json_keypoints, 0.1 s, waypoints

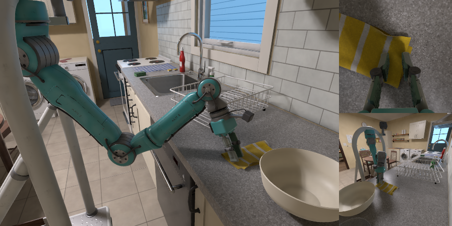R 876 -355 936, 22 -42 -88, -89 -46 0, 22. Camera 499 -804 1339, 29 87 -41, 94 -34 -4
{"arm": {"points": [850.2, -304.1, 1041.4, 895.1, -344.9, 935.7, 857.4, -364.3, 935.7]}}

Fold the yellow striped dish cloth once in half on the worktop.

{"arm": {"points": [850.4, -304.4, 1035.9, 890.5, -347.6, 930.1, 861.6, -362.3, 930.2]}}
